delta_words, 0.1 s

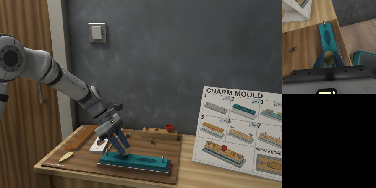R -63 426 760, 55 82 -15, -35 6 -93, 34. Base. Camera 498, 0 28 96, 100 0 0

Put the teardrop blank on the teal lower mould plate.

R left 3 down 2 near 6 tipnear 4 ccw 7 tipright 1 close 10
